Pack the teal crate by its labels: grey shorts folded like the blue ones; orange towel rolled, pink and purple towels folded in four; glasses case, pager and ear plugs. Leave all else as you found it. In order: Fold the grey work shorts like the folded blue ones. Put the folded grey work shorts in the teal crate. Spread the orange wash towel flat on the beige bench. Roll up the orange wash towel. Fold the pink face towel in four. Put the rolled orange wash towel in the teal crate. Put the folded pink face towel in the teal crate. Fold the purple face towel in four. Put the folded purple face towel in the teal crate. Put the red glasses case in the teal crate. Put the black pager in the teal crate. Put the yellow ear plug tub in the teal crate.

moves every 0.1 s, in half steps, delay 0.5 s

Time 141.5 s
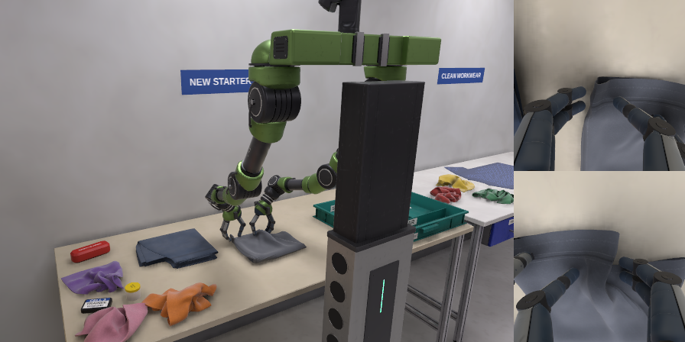C516 R503688661492600496585509552058t500462646i512537647m488537647e574603610 L470689649505600504585493552039t500529646i512473647m488473647e486599566

R559442484514502500500t500501500 L536442451508500510500
R565440482516502501500 L542440447510500512500
R567440480518502501500t500504499i500497499m500497499 L542440447510498512500
R565442480518500501500t500501500i500499500m500499500 L542442449510498514500
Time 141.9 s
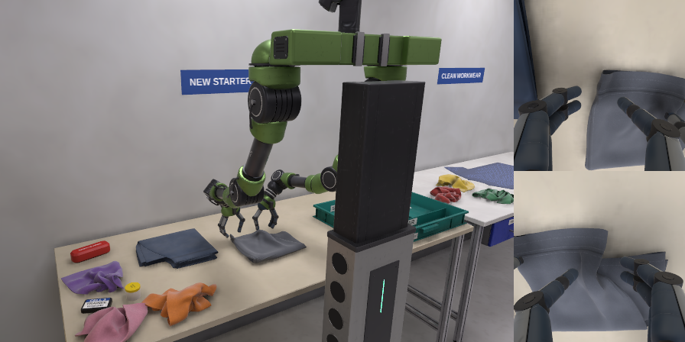C516 R507682663492600496585509552060t500461645i512537647m488537647e578606608 L469682646505600504585493552053t500535646i512466647m488466647e488603560

R565442482518500501500t500504500i500497500m500496500 L542442449510500512500
R561446484516500501500t500500501i500500501m500499500 L540446451510500512500
R544460487i500501500m500501500 L527460465
R524476491506500500500i500501500m500501500
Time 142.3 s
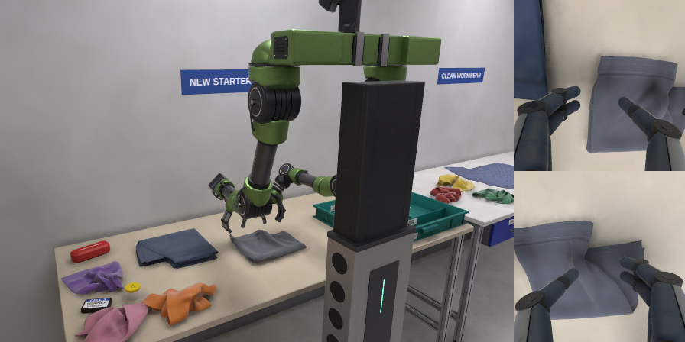C516 R516673661492600504585505552058t500462645i512537647m488537647e586611599 L474673639499600509586496551054t500536646i512465647m488465647e495609548

R510490496t500499500 L506490492
hold
hold
hold
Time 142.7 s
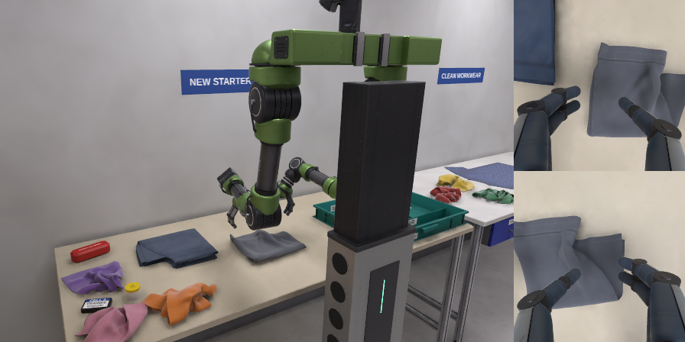C516 R527663658491599514585501552054t500464646i512535647m488535647e595614588 L481663630492599515586500552054t500536646i512465647m488465647e503614533

hold
hold
L502498496500500502500
hold
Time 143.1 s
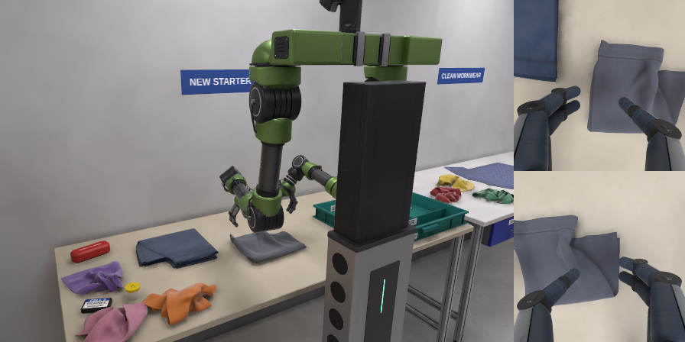C516 R528662658491598515585500552055t500463646i512536647m488535647e596614587 L481662630491598515585500552054t500536646i512465647m488465647e503614532

hold
L500498498
hold
hold
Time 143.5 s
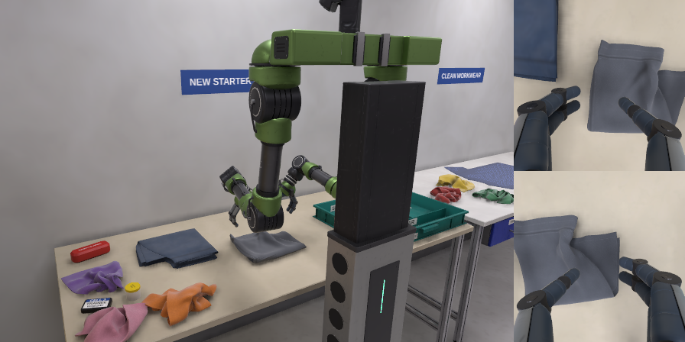C516 R528662658491598515585500552055t500463646i512536647m488535647e596614587 L481662629491598515586500552054t500536646i512465647m488465647e503614532

R510504490506486498500 L504504488500514506500
R521512485512472494500m500501500 L509510478500528512500t500501500i500499500m500499500
R527516479514462492500 L513516470499538516500
R529516477516458491500 L515516468501542518500
R529516475514456492500 L517516467499544516500
R527516475514456492500t500499500i500501500 L519516467499544516500i500499500m500499500
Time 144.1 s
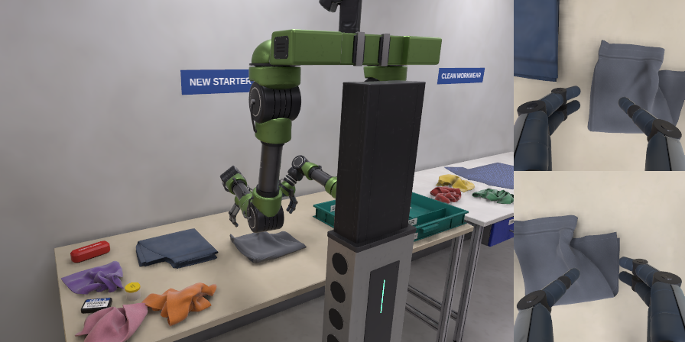C516 R528662658491598515585500552055t500463646i512536647m488535647e596614587 L481662629490598515586501552054t500536646i512465647m488465647e504614532

R527514473512456492500 L519514469500544514500
R525514471512454494500 L521514469500546514500
R525512469510454494500 L523514467500546512500
R525512467508454494500m500501500 L523512467500546510500t500501500i500499500m500499500
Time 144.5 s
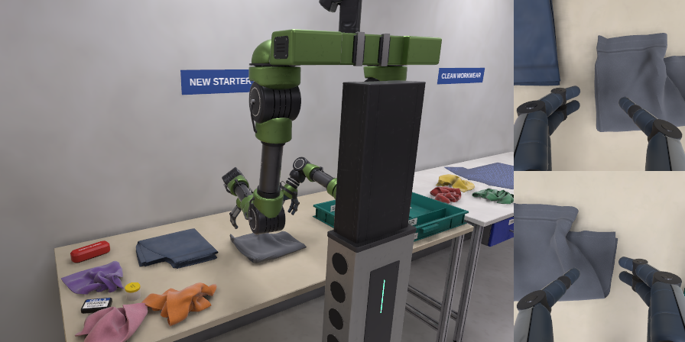C516 R532664655491597521573492568056t500463646i512536647m488536647e598615583 L483664625485597518594508533055t500537646i512464647m488464647e505615528

R525512465508454494500 L525512467500546508500
R523512465506454496500 L525512467500546508500
R517518469506456492500 L525518471498546510500
R511524472508456490500t500499500i500501500m500501500 L525524475494544512500t500501500
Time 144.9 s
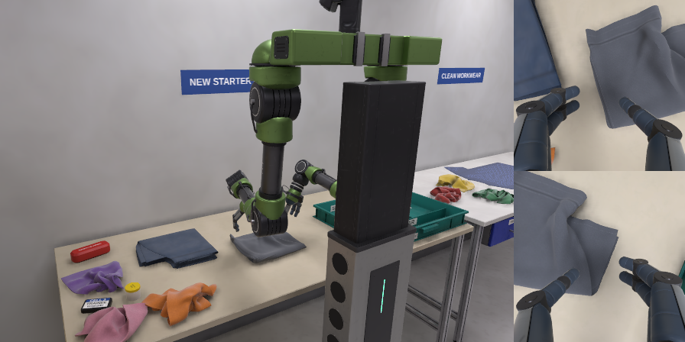C516 R536667652489596525556485582057t500462646i512536647m488536647e600615580 L486667621482596521598516512056t500537646i512464647m488464647e506615525

R507528476508456488500 L523528479492544514500
R505530476508456486500 L521530481492544514500
R505528476506456486500 L521528481492544512500
R505528474506456486500 L523528479492544512500i500499500m500499500
